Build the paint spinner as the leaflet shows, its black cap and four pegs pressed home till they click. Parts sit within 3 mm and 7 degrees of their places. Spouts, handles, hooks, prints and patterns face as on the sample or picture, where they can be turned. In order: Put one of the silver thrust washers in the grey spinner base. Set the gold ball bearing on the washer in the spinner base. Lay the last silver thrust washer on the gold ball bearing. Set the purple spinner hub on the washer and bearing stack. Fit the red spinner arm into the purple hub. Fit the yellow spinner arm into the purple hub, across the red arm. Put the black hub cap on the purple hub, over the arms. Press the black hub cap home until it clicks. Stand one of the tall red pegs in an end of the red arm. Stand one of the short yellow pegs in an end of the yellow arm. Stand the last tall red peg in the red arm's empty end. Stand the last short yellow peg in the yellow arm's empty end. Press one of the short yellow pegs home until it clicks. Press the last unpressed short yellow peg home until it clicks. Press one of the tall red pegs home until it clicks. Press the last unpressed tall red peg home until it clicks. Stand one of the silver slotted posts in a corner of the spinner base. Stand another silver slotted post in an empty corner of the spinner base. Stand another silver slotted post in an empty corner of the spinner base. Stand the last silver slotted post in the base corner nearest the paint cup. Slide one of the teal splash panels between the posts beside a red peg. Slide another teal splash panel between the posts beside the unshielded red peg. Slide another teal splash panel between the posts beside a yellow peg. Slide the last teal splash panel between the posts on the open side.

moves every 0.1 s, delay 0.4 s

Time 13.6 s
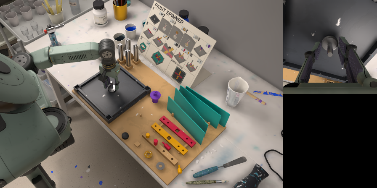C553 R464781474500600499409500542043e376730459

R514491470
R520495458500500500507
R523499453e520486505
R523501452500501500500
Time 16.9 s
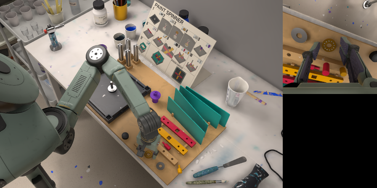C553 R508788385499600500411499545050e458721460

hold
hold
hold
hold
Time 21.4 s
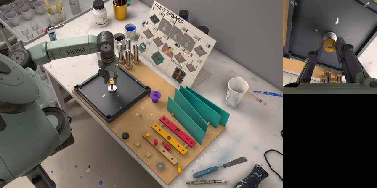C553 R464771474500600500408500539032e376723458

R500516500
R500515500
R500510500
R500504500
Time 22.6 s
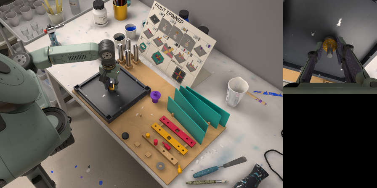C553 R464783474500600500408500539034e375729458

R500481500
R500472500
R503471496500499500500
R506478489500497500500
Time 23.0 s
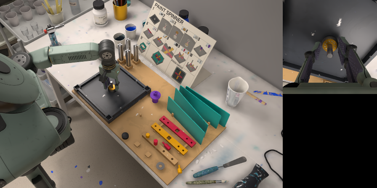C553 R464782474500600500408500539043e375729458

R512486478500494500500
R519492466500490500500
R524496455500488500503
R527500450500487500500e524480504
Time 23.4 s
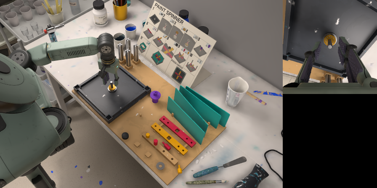C553 R464772474500600500408500539043e376724458

R527501451500486500500e527479504
R527502450499486500500e533489508
R528503449499486499500e538498512
R528504450499486499500e543505514
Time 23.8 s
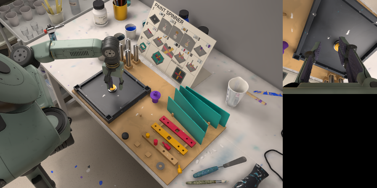C553 R472768461500600500404500527044e382718459

R528504449499486499500e548504512
R527504450499486500500e552505509
R527504450500486500500e556503505
R527505450500486500500e557499500
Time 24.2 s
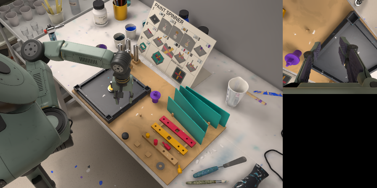C553 R483769441500600501400500508046e395712462

R528505449499486499500e560503497
R528505449499486499500e560504493
R527506451499487499500e561510490
R526507451500486499500e559505484
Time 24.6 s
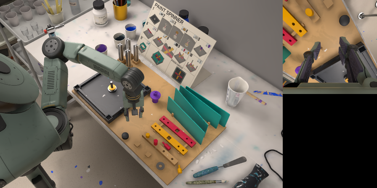C553 R494771420500600501401500488046e417713466

R527508451500486500500
R527509450500486500500e555500474
R525510455499488499500e550511476
R521512461499489499500e541512478
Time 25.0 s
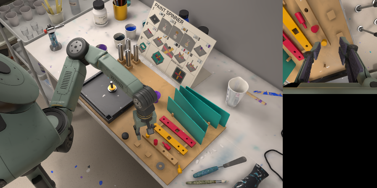C553 R506773399500600500405500469046e442715463

R515513473499492499500
R508513485
R503510495
R501505500
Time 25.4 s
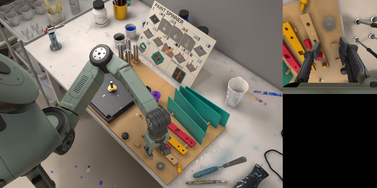C553 R517777379500600501413500451046e466716453

hold
hold
hold
R500506500500499500500
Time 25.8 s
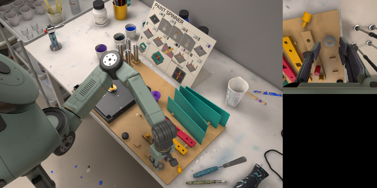C553 R521782372500600500416500445046e473718449

R499512500
R499515500
R500514500
R500510500
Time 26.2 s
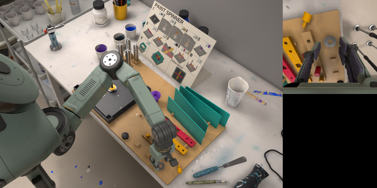C553 R521782372500600500416500445046e473718449

R500505500
hold
hold
R500500500500500500479
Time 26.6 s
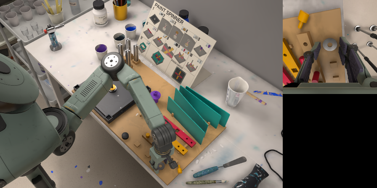C553 R521788372500600500417500445046e474721449

hold
hold
hold
hold
hold
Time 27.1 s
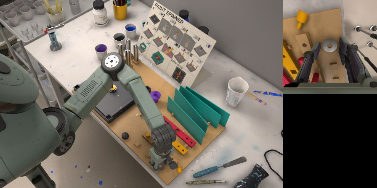C553 R521789372500600500417500445045e474721449

hold
hold
R500498500
R500493500
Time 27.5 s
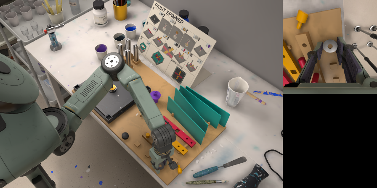C553 R521789372500600500417500445033e474721449

R499487502
R495480510
R490475519
R483475532
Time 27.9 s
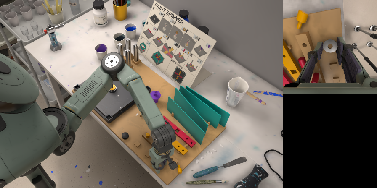C553 R521788372500600500417500445033e474721449

R478479541
R475484546
R474486548
R473489549
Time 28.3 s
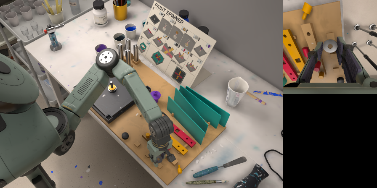C553 R518779377501600500417500445033e469718452

R473490550
R473492550
R474492548
R474493549
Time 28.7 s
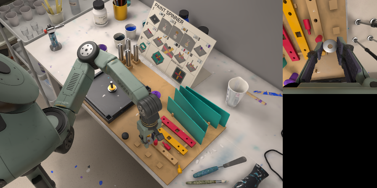C553 R508773396501600500417501445033e449717462

R474494549e447505502
R474495549e446498497
R473494550e448496493
R474494548e451491489
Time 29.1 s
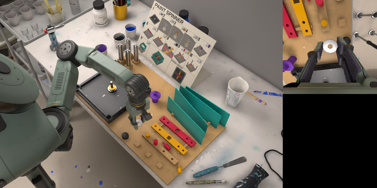C553 R496769416501600499417500445033e426721468

R474495549e456495488
R474496548e463504490
R474497548e466498487
R474498549e469491485
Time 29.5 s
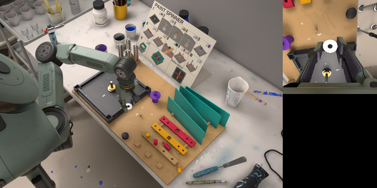C553 R485767436501600499417500445033e404722467

R475499548e475497488
R477501545e480505492
R481505536
R488508523
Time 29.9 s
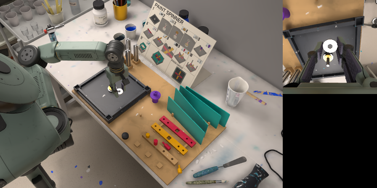C553 R474765456501600499417500445033e387722462

R494509510
R499507503
hold
R500500500
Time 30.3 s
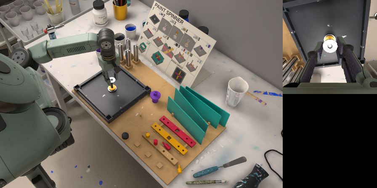C553 R465766473500600499417500445033e378723458

hold
R500500500
R501502500
R501504499
R500505499499500499500
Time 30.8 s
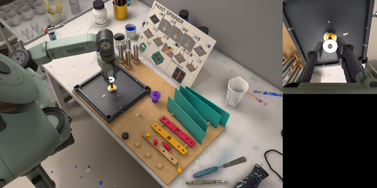C553 R464768474500600500417500445033e377724458

R500505499
R500505500
R500505500
R500505500
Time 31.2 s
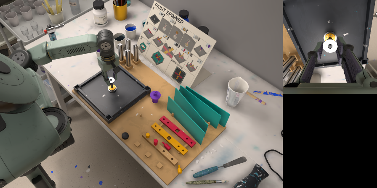C553 R464769474500600500417500445033e377725458

R500506500
R500509500
R500512500
R500513500
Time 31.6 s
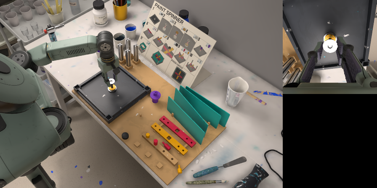C553 R464771474501600499417500445033e376726458

R500513500
R500514499
R500513500
R500509500
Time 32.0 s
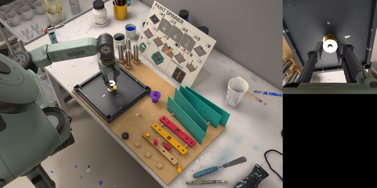C553 R464775474501600499417500445033e376728458

R500504500
hold
hold
R500500500500500500510
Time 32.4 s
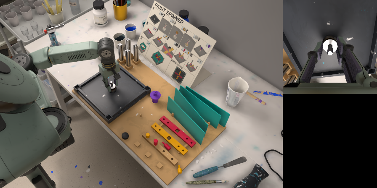C553 R464781474501600499417500445033e375731459

R500500500500500500509
hold
hold
R500499500
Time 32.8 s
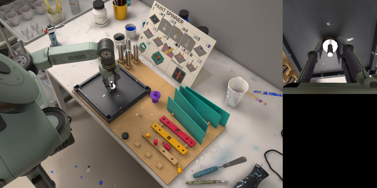C553 R464781474501600499417500445033e375731459

R500494500
R500487500
R500478500
R502471499
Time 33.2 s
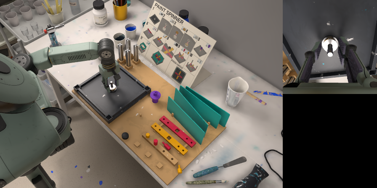C553 R464781474501600499417500445042e375731459

R509472497
R519476495500499500500
R532483491500497501500
R543486488500496501490
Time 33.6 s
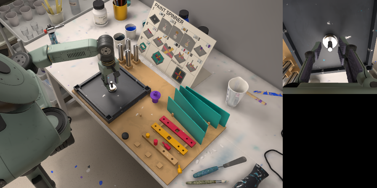C553 R464775474501600499417501445042e376729459

R550490486500495500500
R552492485500495500500
R551494485501495500500
R552496484501495500500
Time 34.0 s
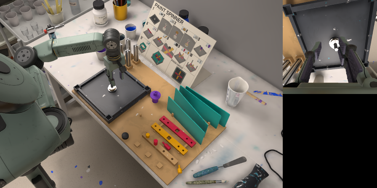C553 R474766471501600499418500443042e383722461

R552498485501495499500
R551500485500496499500
R544505488500496500500
R535509490501497500500
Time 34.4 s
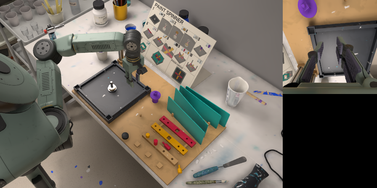C553 R495762466500600500422500437032e403717465

R520512495501498499500
R507511498
R501508500
hold
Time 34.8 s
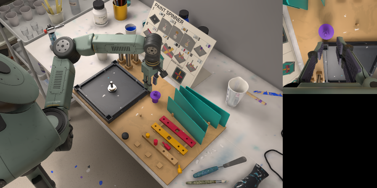C553 R515763460499600500427499432032e424714466

hold
hold
R500501500500496500500
R500503500500491500500
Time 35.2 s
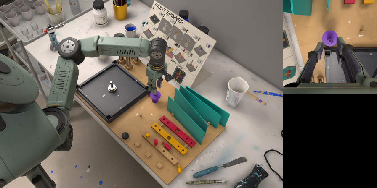C553 R518767459500600500427500431032e429716466

R500506500500484500500
R500508500500478500500
R500508500500476500500
R500507500500480500500
R500509500500487500500
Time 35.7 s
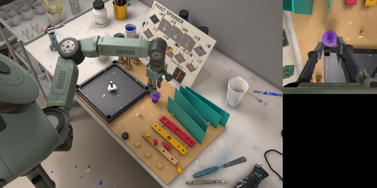C553 R518768459500600500431500427032e428716466

R499512500500494500500
R500514500
R500514500
R500510500
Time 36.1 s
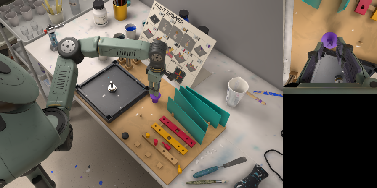C553 R518771459500600500457500410032e428715466

R500505500500500500476
R500501500
hold
hold
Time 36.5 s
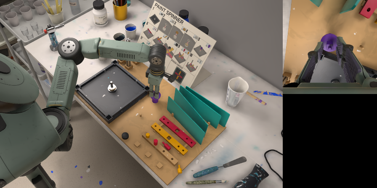C553 R518776459500600500462500408032e428717467

hold
hold
hold
hold
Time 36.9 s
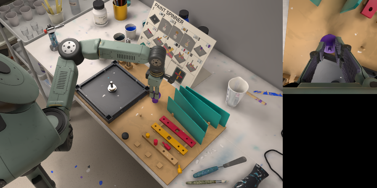C553 R518777459500600500462500408022e428717467

R500499500
R500493500
R499486501
R496478502
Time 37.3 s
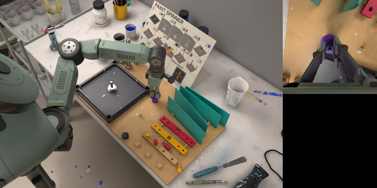C553 R518777459500600500462500408015e428717467

R489474503500502500500
R476472507500506500500
R462475511499509501500
R452477514499510501500
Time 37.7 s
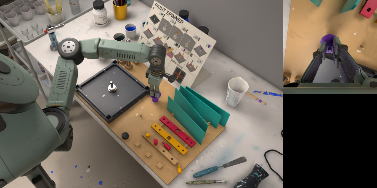C553 R518775459500600500461500408015e428716466

R449480515500511501500
R447482515500512500500
R447484515500512500500
R445485516500512501500
